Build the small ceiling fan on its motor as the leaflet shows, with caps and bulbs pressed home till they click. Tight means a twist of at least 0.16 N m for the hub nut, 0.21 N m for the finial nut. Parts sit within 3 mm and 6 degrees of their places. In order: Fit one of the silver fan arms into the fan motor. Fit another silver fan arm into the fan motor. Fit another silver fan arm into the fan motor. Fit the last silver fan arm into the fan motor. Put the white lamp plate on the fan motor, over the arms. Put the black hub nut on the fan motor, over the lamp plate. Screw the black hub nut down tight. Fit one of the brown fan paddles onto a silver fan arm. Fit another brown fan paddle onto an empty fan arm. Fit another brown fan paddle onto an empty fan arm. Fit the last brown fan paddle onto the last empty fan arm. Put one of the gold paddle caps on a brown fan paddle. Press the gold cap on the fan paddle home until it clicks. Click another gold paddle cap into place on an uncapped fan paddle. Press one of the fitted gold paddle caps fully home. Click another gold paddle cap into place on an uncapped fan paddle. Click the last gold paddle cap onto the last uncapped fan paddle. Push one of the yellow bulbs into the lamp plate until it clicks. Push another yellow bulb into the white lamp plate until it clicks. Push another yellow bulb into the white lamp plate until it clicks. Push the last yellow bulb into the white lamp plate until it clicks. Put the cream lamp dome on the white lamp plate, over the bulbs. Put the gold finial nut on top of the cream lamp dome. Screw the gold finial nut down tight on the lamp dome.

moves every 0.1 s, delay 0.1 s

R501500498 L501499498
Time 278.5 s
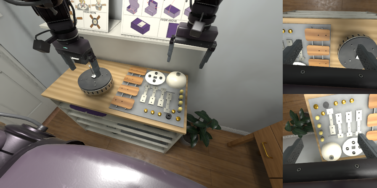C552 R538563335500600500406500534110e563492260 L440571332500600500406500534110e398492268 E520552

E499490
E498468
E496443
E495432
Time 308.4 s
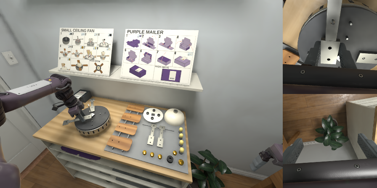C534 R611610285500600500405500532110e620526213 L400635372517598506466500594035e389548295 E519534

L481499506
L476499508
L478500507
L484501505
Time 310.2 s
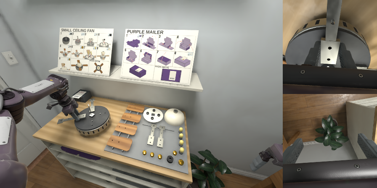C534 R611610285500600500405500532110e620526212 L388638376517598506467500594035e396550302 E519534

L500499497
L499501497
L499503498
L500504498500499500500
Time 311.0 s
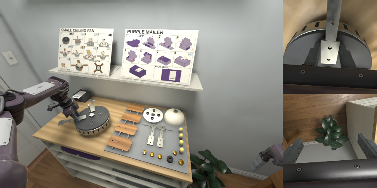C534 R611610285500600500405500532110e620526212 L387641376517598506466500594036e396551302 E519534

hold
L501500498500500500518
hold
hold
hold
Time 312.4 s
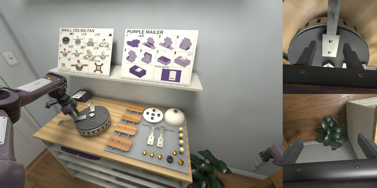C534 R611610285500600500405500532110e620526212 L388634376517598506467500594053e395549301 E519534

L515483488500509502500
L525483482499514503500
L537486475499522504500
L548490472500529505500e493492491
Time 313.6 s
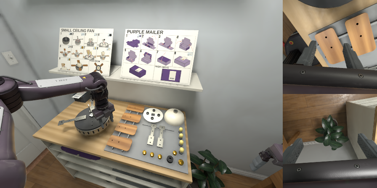C534 R611611285500600500405500532110e620526213 L448631357503600496575501567053e399539303 E519534

L560513494501527500500e543497523
L560513494501525500500e548499522
L559513494501523500500e549502519
L559515494501521499500e551505516
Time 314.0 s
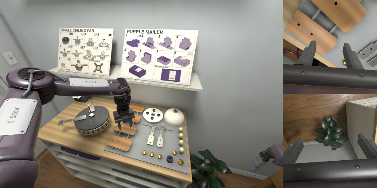C534 R611610285500600500405500532110e620526212 L475637354500600497595501531053e417538313 E519534

L559516495501520499500e553506512
L559516495502520500500
L558516495502519500500
L558516494501518499500
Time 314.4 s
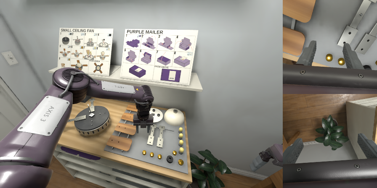C534 R611611285500600500405500532110e620526212 L501644352499600498600501500053e441541318 E519534

L553515495501516499500
L545513496501513499500
L531509497501509499500
L519506498501505499500
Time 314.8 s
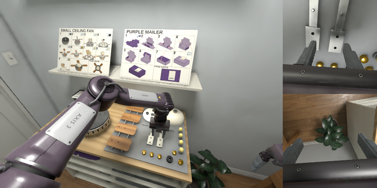C534 R611611285500600500405500532110e619526212 L523651351500600499597500477053e463547317 E519534

L507502499501502500500
L500500499
hold
hold
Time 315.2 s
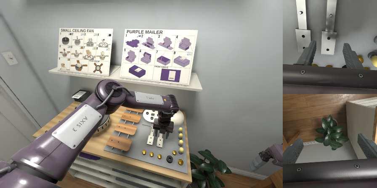C534 R611611285500600500405500532110e619526212 L527652350499600500597501474053e469549315 E519534

hold
L499499499
L498499499
L496499500
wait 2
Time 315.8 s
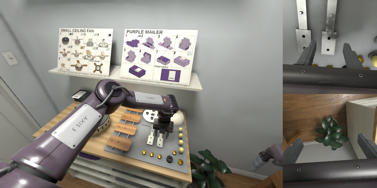C534 R611611285500600500405500532110e619526212 L527652351500600500597500475053e468549315 E519534

hold
L499506499
L499513498
L498519498500500499500
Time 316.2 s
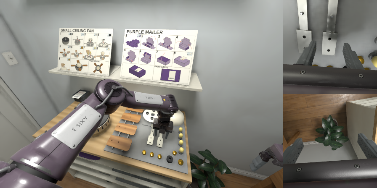C534 R611611285500600500405500532110e619526212 L527653351500600500597500475053e469550315 E519534

L498522499
L498520499
L499514499
L499507499e504511498
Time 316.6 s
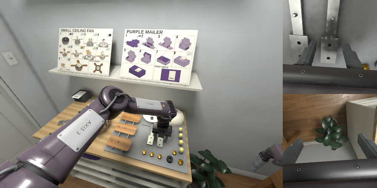C534 R611611285500600500405500532110e619526212 L527662350500600500597500475053e470556315 E519534

Le503507499
L498499499
hold
hold
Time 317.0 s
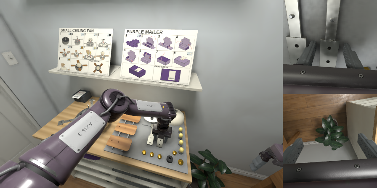C534 R611611285500600500405500532110e619526212 L527664351500600500597500474053e470558315 E519534

hold
L498499499500500500460
L498499499500500500460
L498499499500500500460
hold
L499499499500500500460
L499499499500500500490
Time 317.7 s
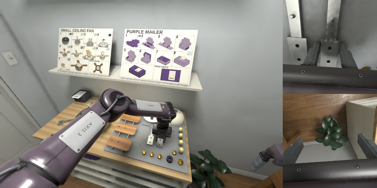C534 R611611285500600500405500532110e619526212 L526664351500600500597500474036e470558315 E519534

L499499499500500500490
L498499499500500500490
hold
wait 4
L499494498
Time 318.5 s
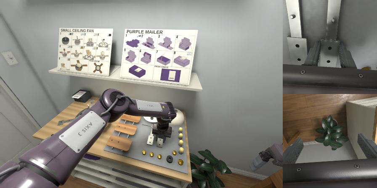C534 R611611285500600500405500532110e619526212 L526664351500600500597500474035e470558315 E519534

L499487498
L498483500
L496481500500501500500
L493480500500503500500
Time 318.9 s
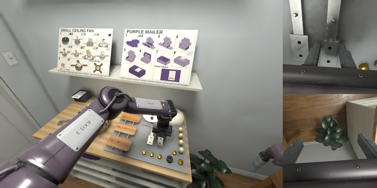C534 R611611285500600500405500532110e619526212 L526660351500600500597500474035e469555315 E519534

L488479503500506500500
L476477506499512500500
L463474510499516500500
L450476513499516500500
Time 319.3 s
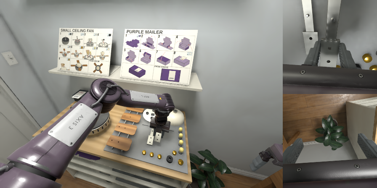C534 R611611285500600500405500532110e619526212 L521651352500600500593500464035e463548317 E519534

L441480515499515500500e457488504
L437484516499513500500e456493502
L437487516499510501500e457498499
L437488516500510501500
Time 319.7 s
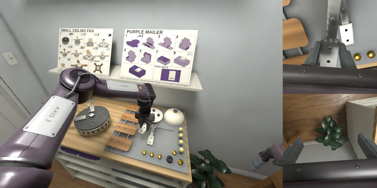C534 R611611285500600500405500532110e620526212 L497642359500600498583499444035e443540318 E519534

L437490515500511500500
L436490515500512500500e463500492
L436492515501514500500
L435494515501517500500e469503490
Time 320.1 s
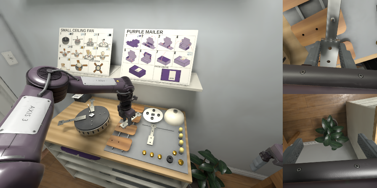C534 R611611285500600500405500532110e620526212 L469637366499600498572499431035e424539315 E519534

L436495514500520500500e475504491
L441496513500521500500e480506492
L448497511501520499500e483507493
L463498508501515499500
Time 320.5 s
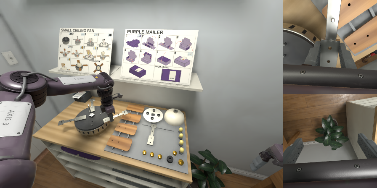C534 R611610285500600500405500532110e620526212 L445636372499600499553499415035e411540310 E519534

L478498504501510500500
L490498501
hold
L501499499
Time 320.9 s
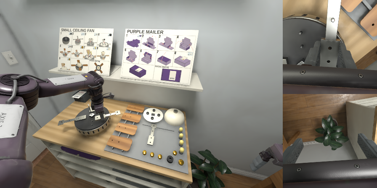C534 R611610285500600500405500532110e620526212 L430635375500600500535500406035e407541308 E519534

hold
hold
L500499498500501500500
L499499502
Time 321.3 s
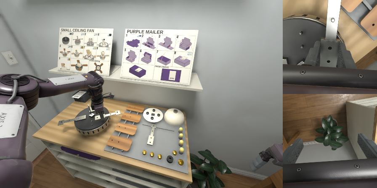C534 R611610285500600500405500532110e620526212 L430635375500600500535500406035e407541308 E519534

L499499510
L498500519
L496500528500500501500
L496500528e541518519
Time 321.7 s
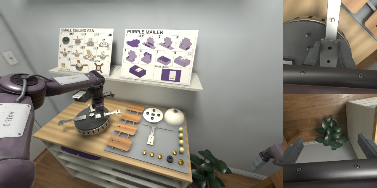C534 R611610285500600500405500532110e620526212 L429635380500600500534500406035e412542311 E519534

L498501522
L498503513
L498504506
L499504501
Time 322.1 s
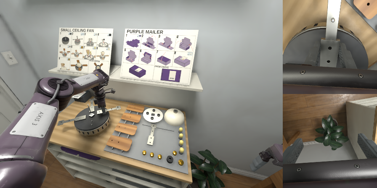C534 R611611284500600500405500532110e620526212 L428637390499600499534500406035e426548317 E519534

hold
hold
hold
hold
L499499497
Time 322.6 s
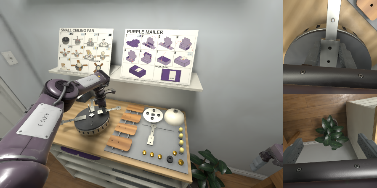C534 R611611284500600500405500532110e620526212 L428638392499600500534500406035e428550318 E519534

L500499496
L500499496
hold
hold
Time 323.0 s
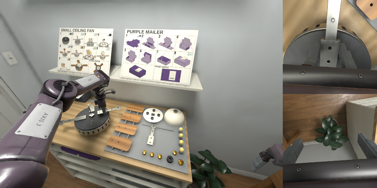C534 R611610284500600500405500532110e620526212 L428638391499600500534500406035e427550317 E519534

hold
L500500497
L500501497
L500503497
L500505498
L500506498
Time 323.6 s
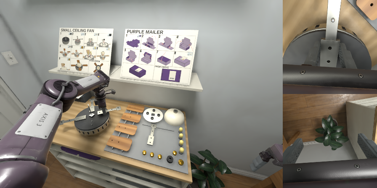C534 R611611284500600500405500532110e620526212 L428639391499600500534500406035e427550317 E519534

L500505497
L499502497500500500500
hold
hold
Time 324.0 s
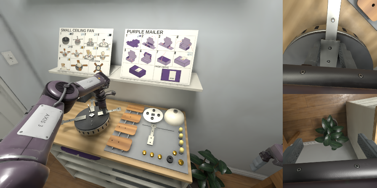C534 R611611285500600500405500532110e620526212 L428641391499600500534500406035e428552318 E519534

L499501497500500500518
hold
hold
hold
hold
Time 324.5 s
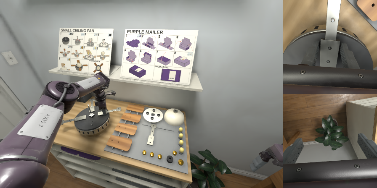C534 R611611285500600500405500532110e620526212 L428641391500600500534500406050e428552318 E519534

hold
L500499498
L500494498
L500489497
L502486495500499500500
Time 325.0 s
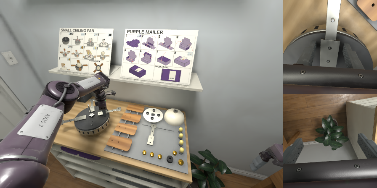C534 R611611285500600500405500532110e620526212 L428641391499600500534500406053e428551318 E519534

L505487492500497500500
L508490489500495500500
L511492486500493500500
L515492484500491499500
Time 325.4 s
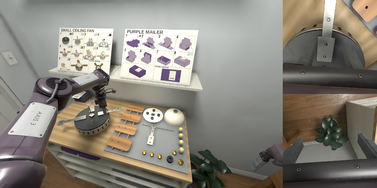C534 R611610284500600500405500532110e620526212 L430636389499600500538500407053e424547316 E519534

L519491480500489499500
L530490473501485499500
L541492467501481499500
L549498467500480500500
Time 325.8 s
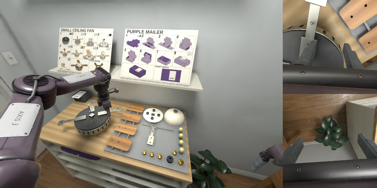C534 R611610284500600500405500532110e620526212 L440632381500600500554500416053e415544312 E519534

L555505470499481500500e516499507
L558512474498484500500e527499511
L559516477498485501500e534505513
L558519478499485501500
